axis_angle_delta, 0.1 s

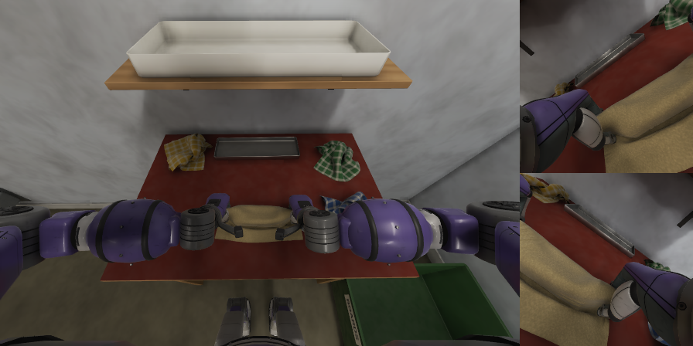R 314 -109 16, 0 0 -100, 100 0 0, 1, tips 16 35 125, 20 52 126, 2 50 126, -12 47 121. L 319 113 16, 0 0 -100, -100 0 0, 1, tips 17 -34 125, 22 -51 126, 4 -49 125, -12 -47 122. Base. Head 0 54. Camera 97 0 568, 58 0 -81, 0 -100 0

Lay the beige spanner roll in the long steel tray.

right position: 0.0 -0.1 0.5; rotation: -0.96 0.00 -0.29 0.1; gripper: 0.0; thumb: 0.3 3.2 -1.4; index: 0.0 -2.0 -0.9; middle: 0.3 -1.1 -0.6; ring: 0.0 0.1 0.0
left position: 0.1 0.0 0.5; rotation: 0.60 -0.75 -0.28 0.1; gripper: 0.0; thumb: 0.1 -3.2 -1.4; index: -0.3 2.0 -0.9; middle: 0.0 0.8 -0.4; ring: 0.0 -0.1 0.0
head: -0.1 -0.1
